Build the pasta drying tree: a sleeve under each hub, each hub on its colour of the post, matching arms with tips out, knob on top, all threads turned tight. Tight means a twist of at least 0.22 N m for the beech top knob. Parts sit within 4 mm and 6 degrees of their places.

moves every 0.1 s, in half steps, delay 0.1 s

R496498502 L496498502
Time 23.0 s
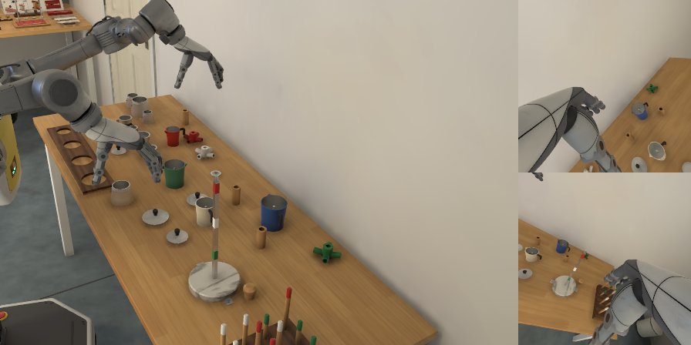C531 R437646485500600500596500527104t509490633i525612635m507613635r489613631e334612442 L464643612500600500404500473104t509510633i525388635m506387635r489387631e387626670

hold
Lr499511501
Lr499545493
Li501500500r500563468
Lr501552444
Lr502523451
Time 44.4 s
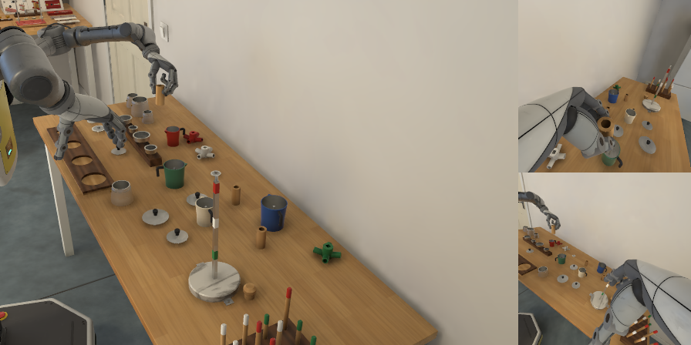C531 R419627485483596520575500566104t509490633i525612635m507613635r489613631e330606437 L423678682490576436401500515023t515470634i527432635m507429635r489454560e316653729

R497456499e504458498 L498456501t497487496e504460500
R497454499e504456498 L497454499t497486497e504456500
R497452499e504454500 L497452499t497487497e503454501
R497454499e503456501 L497452499t497486497e504456500
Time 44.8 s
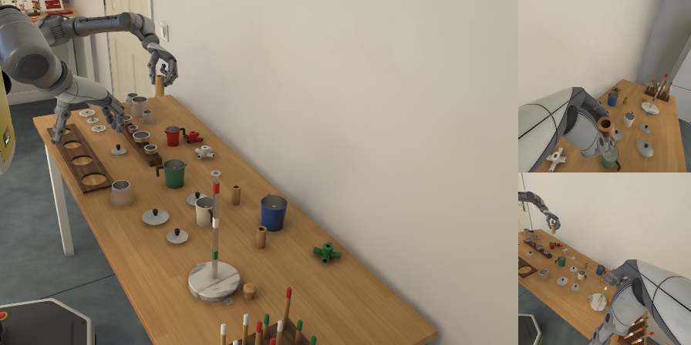C531 R419618485483596520575500566104t509490633i525612635m507613635r489613631e330597436 L423668682490576436401500515023t515470634i527432635m507430635r489454560e316644729

R497456499e503458501 L498456501t497486496e504460500
R497460499e502460499 L498460501t497486496i499503499e504464500
R497458499e504460498 L497458499t497486496e502462499
R496458500e504460498 L497458499t497487496e502460499
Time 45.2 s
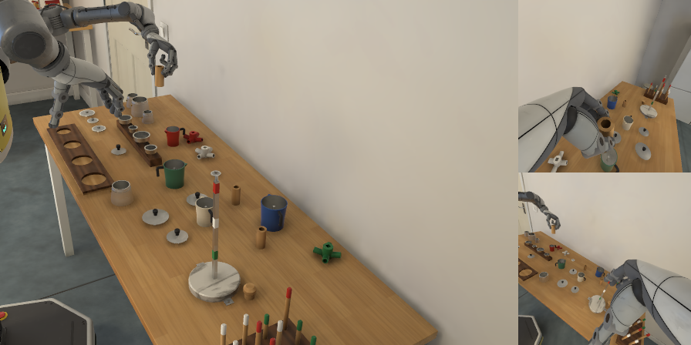C531 R419609485483596520576500566104t509490633i525612635m507613635r489613631e330588437 L423660682490576436401500515023t515470634i526432635m507429635r489454560e316636729

R496456500e504458498 L497456499t497487496i499504499e502458499
R497454499e504454500 L497452499t497487496e504456500
R497454499e504454500 L497454499t497487497e504458500
R497456499e504456500 L497456499t497487497e502458499
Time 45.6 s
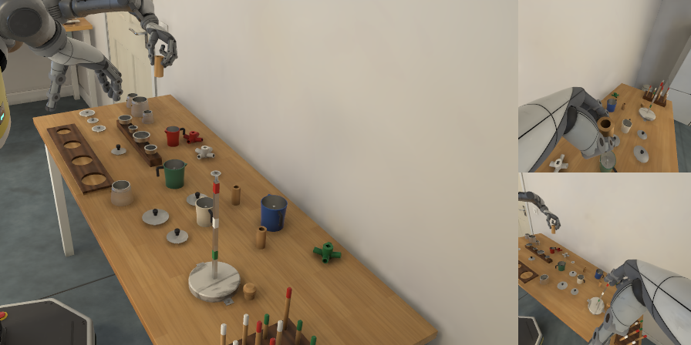C531 R419600485483596520575500566104t509490633i525612635m507613635r489613631e330579437 L423651682490576436401500515023t515470634i526432635m507430635r489454560e316627729

R497460499e502458499 L497460499t497487497e502460499
R497466499e500458500 L497464499t497486496e502462499
R496474500e500466500 L496474500t497486496e502472499
R496484500e502480499 L496484500t497486496e502484499
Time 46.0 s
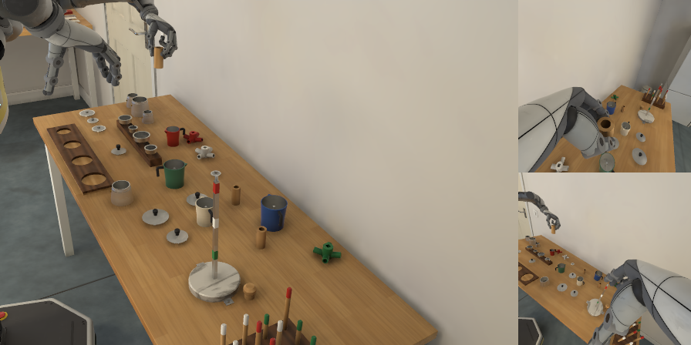C531 R419592484483596520576500566104t509490633i525612635m507613635r489613631e329570437 L423643682490576436401500515023t515470634i526432635m506430635r489454560e316618729

Lt497487496
Lt497487496
Lt497487496
Lt497487497
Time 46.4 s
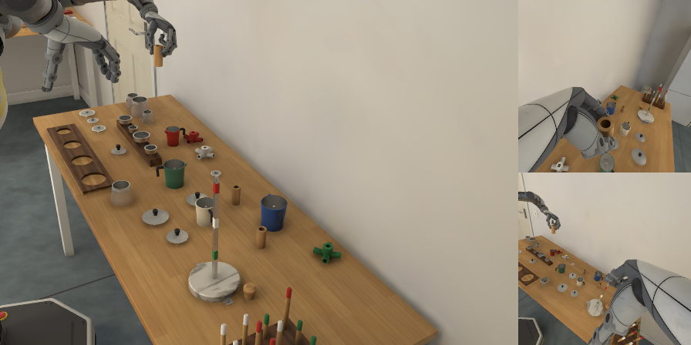C531 R419591485483596520575500566104t509490633i525612635m507613635r489613631e329568437 L423642682490576436401500515023t515470634i526432635m506430635r489454560e316616729

Lt497487497
Lt497487497 B501499500
Lt497486496 B504494498
Lt496486496 B509486494
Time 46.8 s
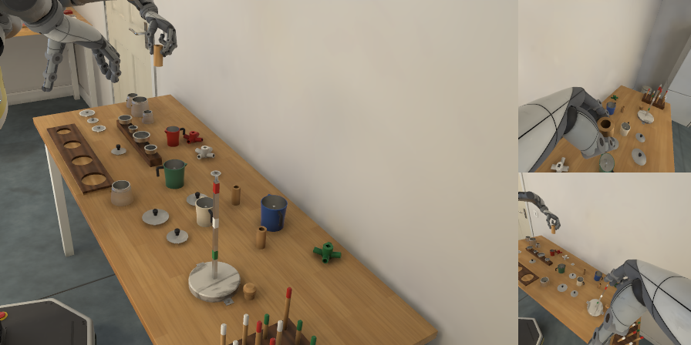C531 R419591484483597520575500566104t509490633i525612635m507613635r489613631e329568436 L423642682490576436401500515023t515470634i526432635m506430635r489454560e316616729

L503498496t496486496 B516477491
Lt496487497 B522468488
Lt496487497 B527460485
Lt496487496 B531453482
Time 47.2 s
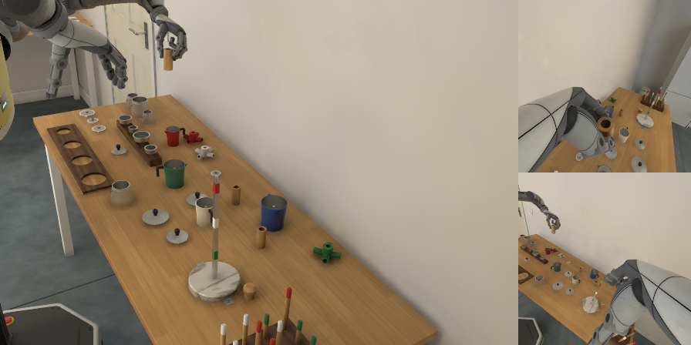C531 R426591474484597520577500563104t509490633i525612635m507613635r489613631e334568429 L435642671489576436402500518023t515470634i526432635m506430635r489454560e328616722

Lt496486496 B534447480
Lt496486496 B536443478
Lt496487496 B538441477
Lt496487496m500510496 B539441477
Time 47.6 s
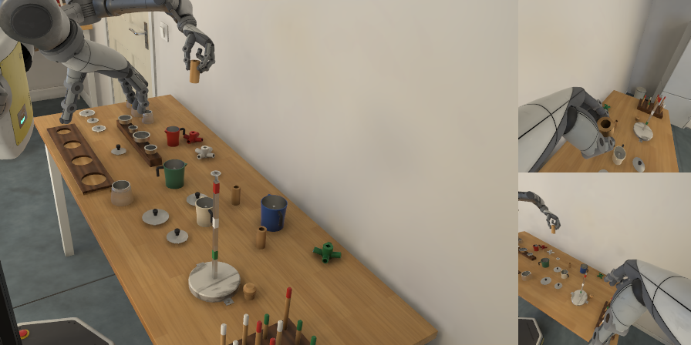C531 R440591448485597521581500559104t509490633i525612635m507613635r489613631e345568411 L461642645485576437403500523023t515470634i526432635m506430635r489454560e355616704

Lt496487497 B539441477
Lt496487497 B537443478
Lt496486497i500503499 B535447480
Lt496486496 B531452482
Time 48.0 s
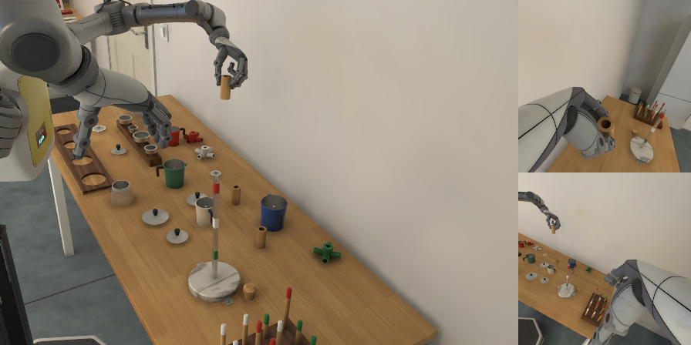C531 R454591420486596522585500553104t509490633i525612635m507613635r489613631e356568389 L487642615480576438405500530023t515470634i526432635m507430635r489454560e385616681

Lt496486496 B527458484
Lt496486496 B523466486
Lt496486496 B518474490
Lt496486496 B511483493
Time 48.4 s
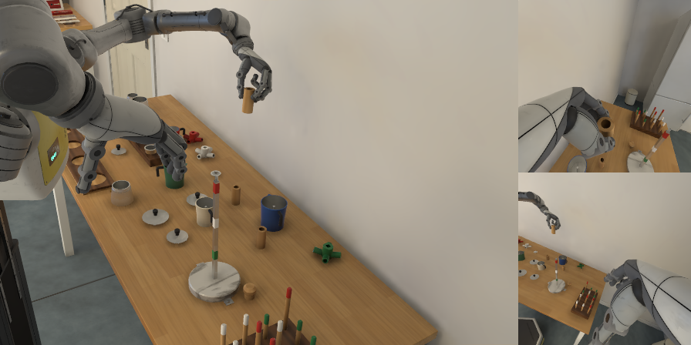C531 R461591400487596523587500550104t509490633i525612635m507613635r489613631e362568373 L503642593478576439406500534023t515470634i526432635m507430635r489454560e405615663

Lt496486496
Lt496487496
Lt496487496
Lt496486496
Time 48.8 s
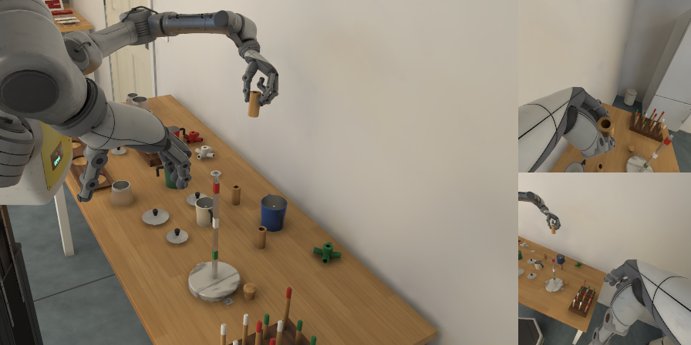C531 R462591397487596523587500549104t509490633i525612635m507613635r489613631e364568369 L506642590477576439406500535023t515470634i526432635m507430635r489454560e410615658

Lt496486496
Lt496486496
Lt496486496
Lt496487497
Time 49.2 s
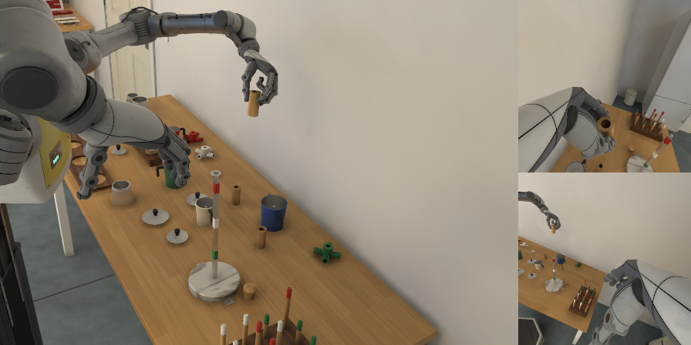C531 R462591397487596523587500549104t509490633i525612635m507613635r489613631e364568368 L506642590477576439406500535023t515470634i526432635m507430635r489454560e411616658

Lt496487497
Lt496486497
Lt496486496
L497502490500504500500t496486496
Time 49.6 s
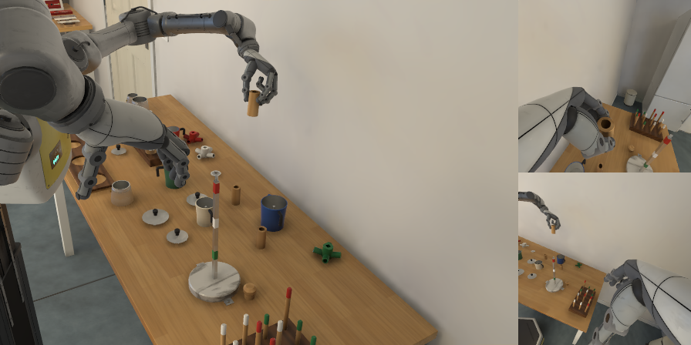C531 R462591397487597523587500549104t509490633i525612635m507613635r489613631e364568368 L506642590478576439406500535023t515470634i526432635m507430635r489454560e411616658

L495506471500510500500t496486496
L489510447500514500500t496486496
L482514424499516498500t496486496
L476518407499516498500t496486496
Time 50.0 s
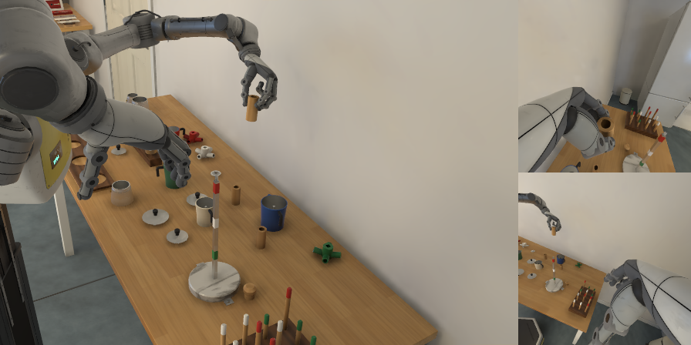C531 R462591397487596523587500549104t509490633i525612635m507613635r489613631e364568368 L505644583473576441409500541023t515470634i526432635m507430635r489454560e414618657

L473518402499514498500t496487496
L473516402500512500500t496487497
L473512402500512500500t496486497e543516478
L473510402500514500500t496486497
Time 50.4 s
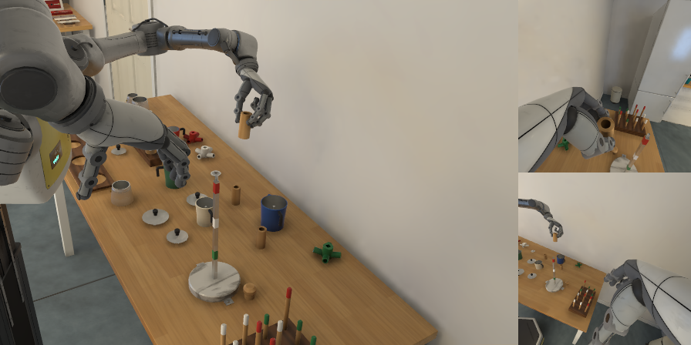C531 R462591397487597523587500549104t509490633i525612635m507613635r489613631e364568368 L500648562468576444414500550023t515470634i526432635m507430635r489454560e421623654

L471510403499516498500t496486496
L468508409497518499500t496486496
L467506420500518500500t496486496
L470506441500516500500t496486496
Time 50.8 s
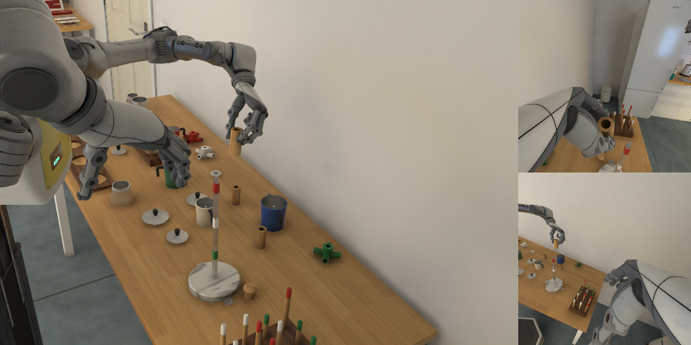C531 R462591397487596523587500549104t509490633i525612635m507613635r489613631e365568368 L494650543461576448420501560023t515470634i526432635m507430635r489454560e431627648

L479506463500514500500t496486496
L487508484500510500500t496486496
Lt496486496
Lt496486496
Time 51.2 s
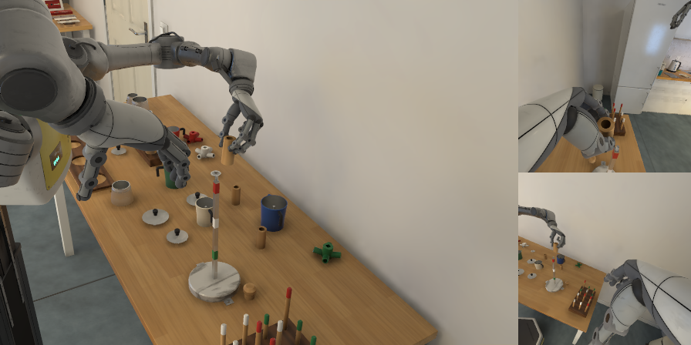C531 R462591397487596523587500549104t509490633i525612635m507613635r489613631e364568368 L491652536457577453426500567023t515470634i526432635m507430635r489454560e437629643

Lt496486496
Lt496486496
Lt496486496
Lt496486496
Lt496486496
L496498502t496486496
Lt496486496
Lt496486496
L496498502t496486496
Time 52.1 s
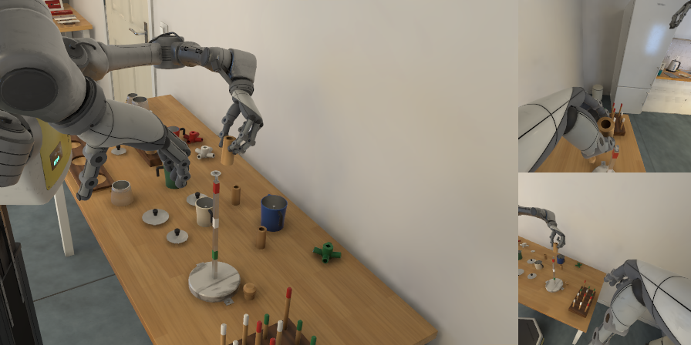C531 R462591397487596523587500549104t509490633i525612635m507613635r489613631e364568368 L491652536457577452426500567023t515470634i526432635m507430635r489454560e437630643

Lt496486496
L496498502t496486496
Lt496486496
Lt496486496
L496498500t496486496
L482504487503500496500t496486496
L466510472504500491500t496486496
L461520466505500488500t496486496
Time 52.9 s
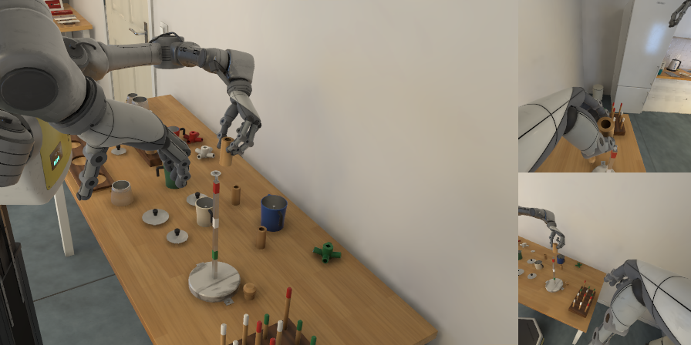C531 R462591397487596523587500549104t509490633i525612635m507613635r489613631e364568368 L489653534458578453426500567023t515470634i526432635m507430635r489454560e437629643

L465528471506500490500t496486496
L478536482t496486496
L488542495t496486496
L496538502t496486496
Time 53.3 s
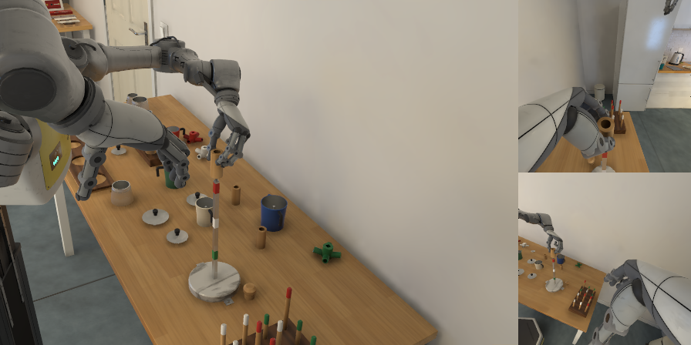C531 R462591397487596523587500549104t509490633i525612635m507613635r489613631e364568368 L483659529462582456426502567023t515470634i526432635m507430635r489454560e437632643

L497530504499500498500t496486496
L496516502t496486496
Lt496486496
Lt496486496
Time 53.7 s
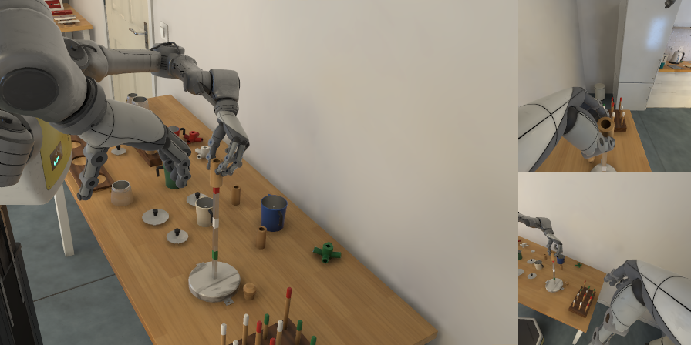C531 R462591397487596523587500549104t509490633i525612635m507613635r489613631e364568368 L483664529463582456426503567023t515470634i526432635m507430635r489454560e436636643

Lt496486496i499502499
Lt496486496
Lt496487496
L499500503t495487497
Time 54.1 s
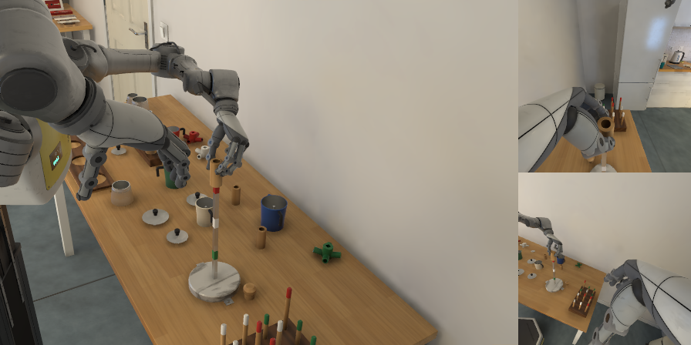C531 R462591397487596523587500549104t509490633i525612635m507613635r489613631e364568368 L483664529463582456426503567023t515470634i526432635m507430635r489454560e436636643

Lt495487497
L499498503t495486497
Lt495486496
Lt495486496
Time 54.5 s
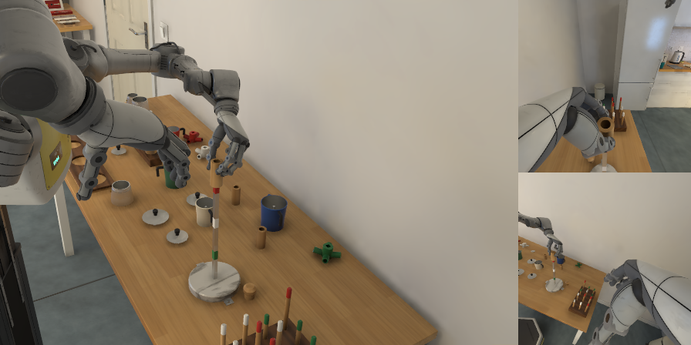C531 R462591397487596523587500549104t509490633i525612635m507613635r489613631e364568368 L484665529463582456426503567023t515470634i526432635m507430635r489454560e436636643

Lt495486496
L496512502t495486496
L496538502t495486496
L498566501t495487496
L498588501t495487496e487544493
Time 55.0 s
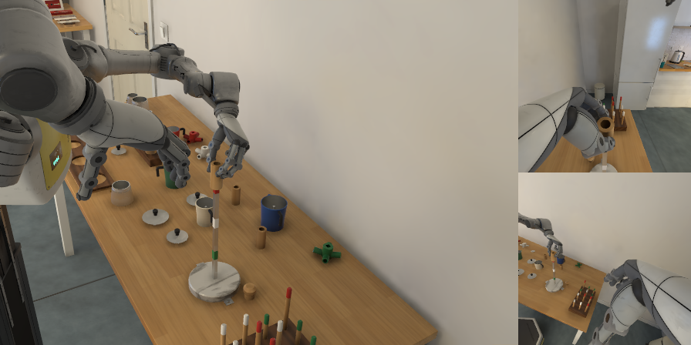C531 R462591397487596523587500549104t509490633i525612635m507613635r489613631e364568368 L483668529463582456426502567023t515470634i526432635m507430635r489454560e435638642

L498598501t495486496
L496602502t495486496
L496602502t495486497
L498600501t495486496
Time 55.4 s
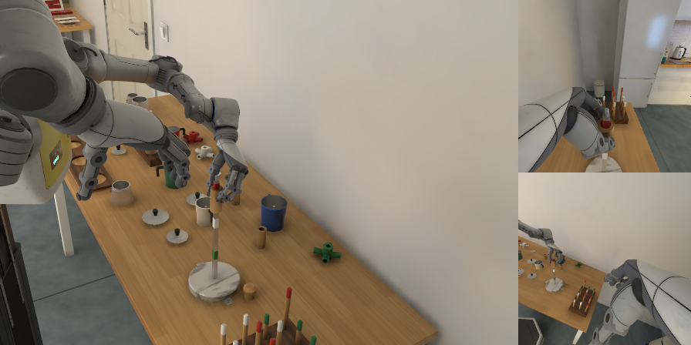C531 R462591397487596523587500549104t509490633i525612635m507613635r489613631e364568368 L484687529462582456426502567023t515470634i526432634m507430635r489454560e432648640

L498600501t495486496m499510495
L498600501t495486496
L496600502t495486496
L498600501t495486496m500510496
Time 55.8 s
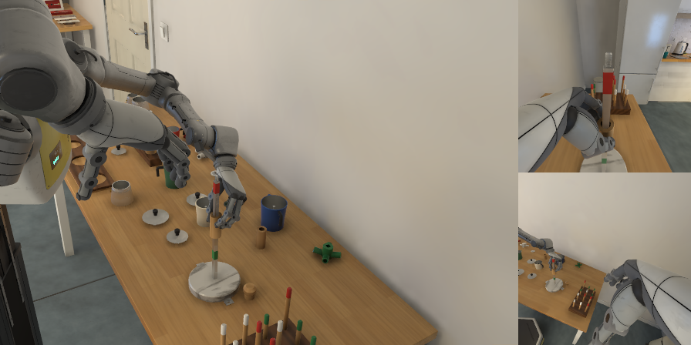C531 R462591397487596523587500549104t509490633i525612635m507613635r489613631e364568368 L483709529462581456426502567023t515470634i526432634m506430634r489454560e429659637

L498602501t495486496
L498600501t495486496
L498594501t495486496
L498584501t495486496
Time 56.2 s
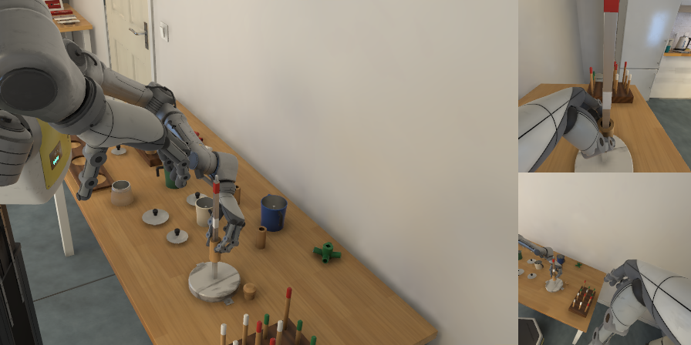C531 R462591397487596523587500549104t509490633i525612635m507613635r489613631e364568368 L483730528462581456426502567023t515470634i526432634m506430634r489454560e427669632

L498568501t495486496
L498544501t495486496
L499524503t495486496i500502500
Lt495486496
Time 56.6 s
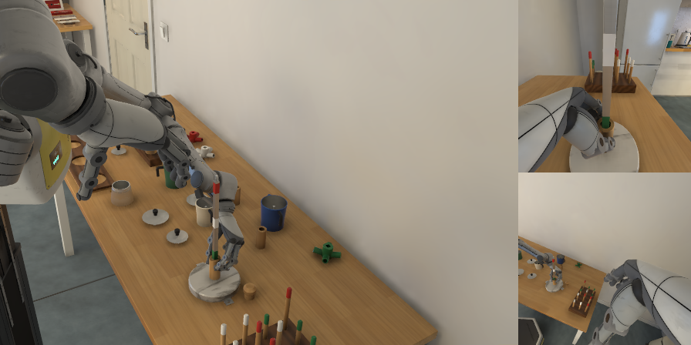C531 R462591397487596523587500549104t509490633i525612635m507613635r489613631e364568368 L483744528462581456426503567023t515470634i526432634m506430634r489454560e426675627

Lt495486496
L498500501t495486496
Lt495486496
Lt497492498i500501500m500505498
Lt500499500i499500500m500501500
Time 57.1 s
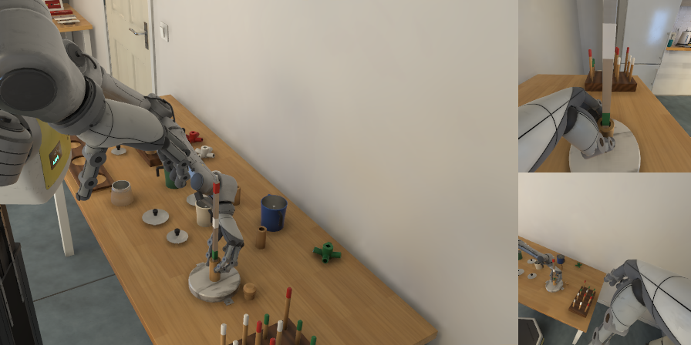C531 R462591397487596523587500549104t509490633i525612635m507613635r489613631e364568368 L484746528463582456426503567025t515471634i526432635m507429635r489454560e426675626

Lt500501500i500499500m500499500
Li500499500
Lt500501500i500499500m500499500
Li500498500m500499500
Lt499504500i500495500m500495500
Lt499508499i500490500m500492500r500502505
Lt498510500i500488501m500489501r500501506
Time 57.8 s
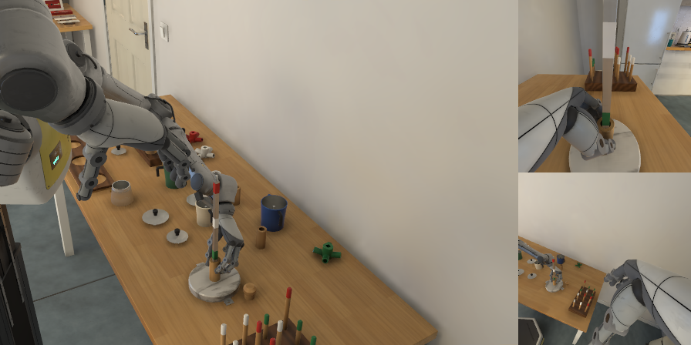C531 R462591397487596523587500549104t509490633i525612635m507613635r489613631e364568368 L484746528463582456426503567032t514475634i526428635m507425635r489454560e426675626

Lt498510500i500487501m500489501r500501506
Lt499506500i500492500r500501506
hold
Lr500501503
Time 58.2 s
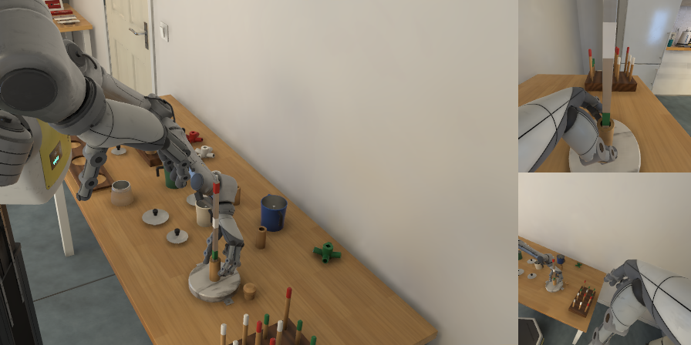C531 R462591397487596523587500549104t509490633i525612635m507613635r489613631e364568368 L484746528463582456426503567056t513485634i526414636m507413635r489456569e426675626

hold
L502494508r500500501
L513484521
L525474532
L531468540
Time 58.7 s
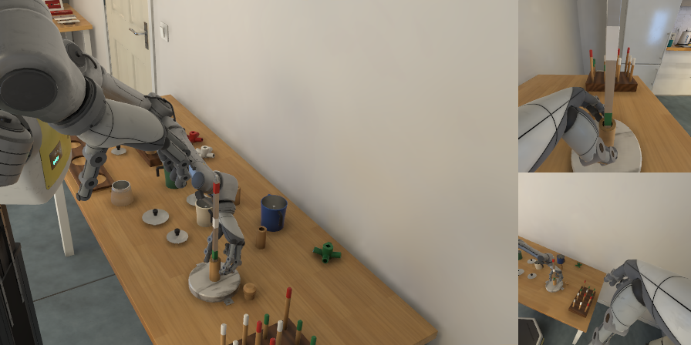C531 R462591397487596523587500549104t509490633i525612635m507613635r489613631e364568368 L485744530463582456426503567057t513486634i526413635m507413635r489456571e426674627

L530470538
L523476529
L512484519e510482506
L504492509
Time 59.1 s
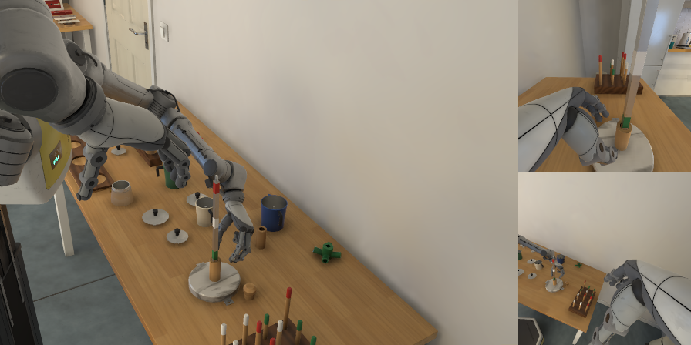C531 R462591397487596523587500549104t509490633i525612635m507613635r489613631e364568368 L491739537463582456426503567057t513486634i526413635m507413635r489456571e428669630

L499496503
hold
hold
L503500501500498500500
L527500504502492499500
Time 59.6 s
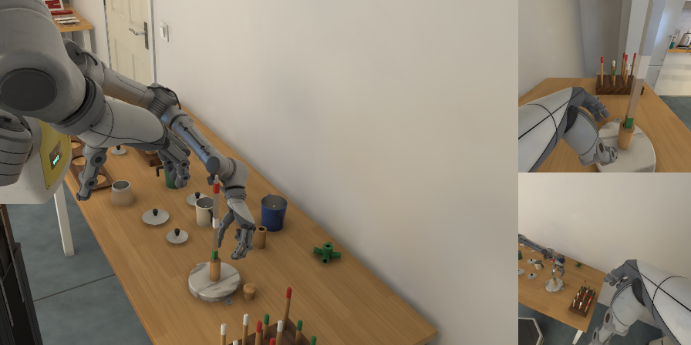C531 R462591397487596523587500549104t509490633i525612635m507613635r489613631e364568368 L492738538463582456426503567057t513486634i526413635m507413635r489456571e429668631

L572498513503478496500e512514479
L623494526504462494500e517524462
L663490539503444492500e521532449
L690484557503430492500e529534436
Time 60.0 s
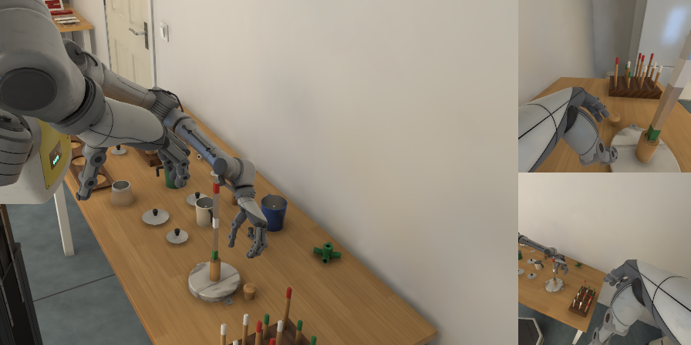C531 R462591397487596523587500549104t509490633i525612635m507613635r489613631e364568368 L506738540471583452417503556057t513486634i526413635m507413635r489456571e431670627

L694484575499420494500e529538425
L681488588495416494500e529540416
L650498595491416496500e525540411
L613512591488422499500e520536411
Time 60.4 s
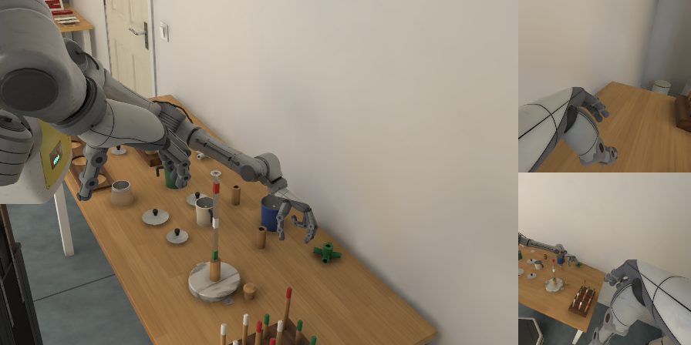C531 R462591397487596523587500549104t509490633i525612635m507613635r489613631e364568369 L545735554500583444400506507057t513486634i526413635m507413635r489456571e438676613

L578524579487430502500e516532416
L548532561487442502500e512526425
L526532543492458502500
L511524526496474502500
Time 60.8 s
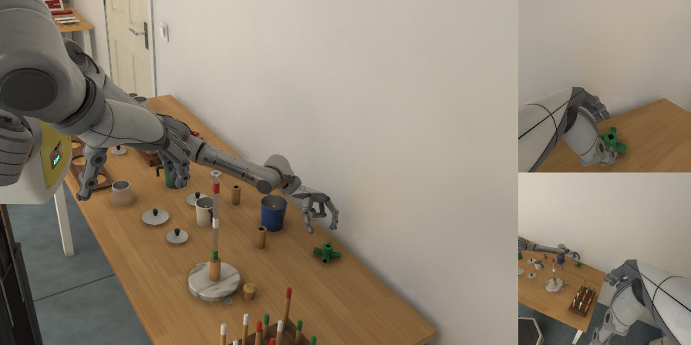C531 R462591397487596523587500549104t509490633i525612635m507613635r489613631e364568369 L565739570526578443408502460057t513486634i526413635m507413635r489456571e442682598

L502512513498486501500
hold
hold
hold
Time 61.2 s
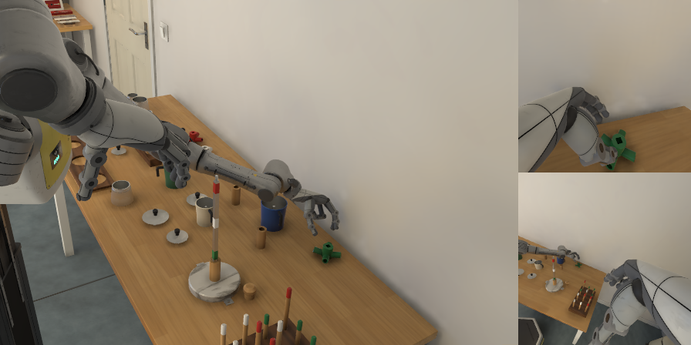C531 R462591397487596523587500549104t509490633i525612635m507613635r489613631e364568369 L567742573532577444414500450057t513486634i526413635m507413635r489456571e442683593

hold
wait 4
L498500501t500499500m500501500
L500516491t501496500i500504500m500504500
L503532479t501495500i500505500m500505500
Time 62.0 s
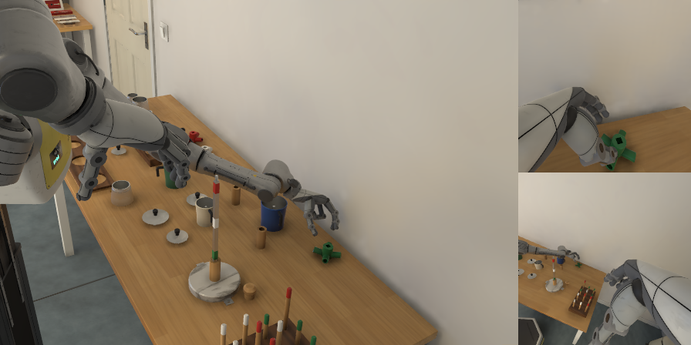C531 R462591397487596523587500549104t509490633i525612635m507613635r489613631e364568369 L567742573532577445414500449057t513486634i526413635m507413635r489456571e442684592

L506542472t501495500i500505500m500505500
L509540473t501496500i500505500m500505500
L507534479t501497500i500505500m500505500
L504524487t501497500i500505500m500505500
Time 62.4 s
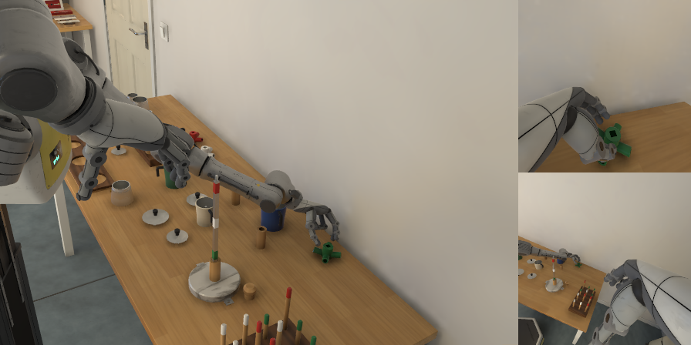C531 R462591397487596523587500549104t509490633i525612635m507613635r489613631e364568369 L569750568532577444414500450045t514480634i526419635m507419635r489456571e447681583

L502512495t500497500i500505500m500505500
L499504498t501497500i500505500m500505500
L496500502500500500500t501497500i500505500m500505500
L496498500t501496500i500505500m500505500
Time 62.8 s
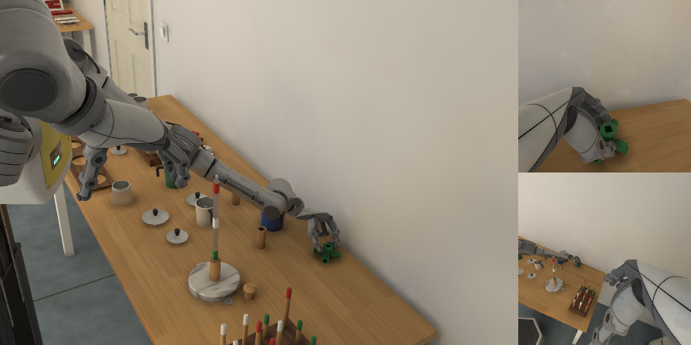C531 R462591397487596523587500549104t509490633i525612635m507613635r489613631e364567369 L570754566532577444414500450035t514477634i526426635m507426636r489456571e453677577

Li500505500m500505500
Lt500501500i500505500m500506500
Lt500496500i499502500m500502499
Lt501486497i499504498m500504497r500500498
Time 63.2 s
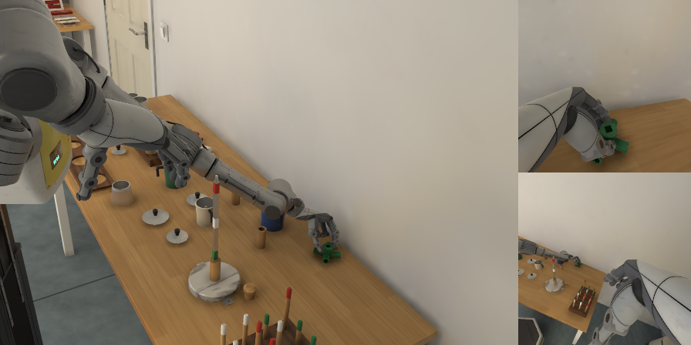C531 R462591397487596523587500549104t509490633i525612635m507613635r489613631e364567369 L570754566532577444414500450029t514476634i526431636m507431636r489456571e453676576

Lt502477494i498507497m500507496r500500497
Lt502478494i498509497m500509496r500500497
L496484500t502479494i498511497m499511496r500500497
L496460500t502479495r500500497
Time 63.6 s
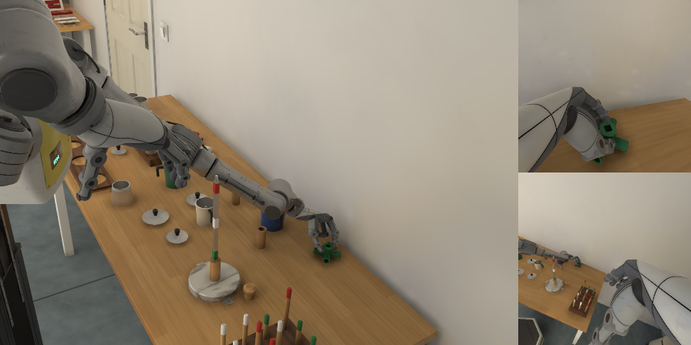C531 R462591397487596523587500549104t509490633i525612635m507613635r489613631e364567369 L570755566532577444414500450026t515473634i525431635m507430635r489456568e453676576

L495430503500504500500t501479495r500500497
L495406503503510501500t501479494r500499497
L487394497505522502500t501479494r500499497e486488588
L474394488508534503500t501479494r500499497e495468601
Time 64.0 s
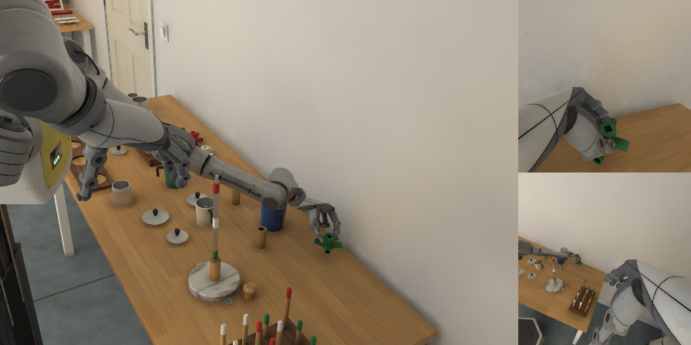C531 R462591397487596523587500549104t509490633i525612635m507613635r489613631e364567369 L570743566530578445412500452026t515473634i525431635m506431635r489456565e446682586

L457400481510542506500t501479494r500499497
L443406475510544506500t501479494
L434410471507542505500t501479494r500499499
L427416470504540504500t501479494r500499499
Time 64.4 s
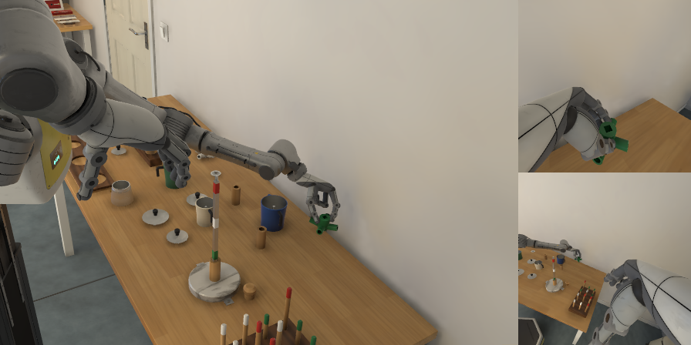C531 R462591397487596523587500549104t509490633i525612635m507613635r489613631e364568369 L562722563514582445403500475026t515473634i525431635m506431635r489454561e444675606

L425418471504538503500t501479494m500510497
L425420471502538504500t501479494
L424422469502536504500t501479494
L424424469502536504500t500479494m500510496
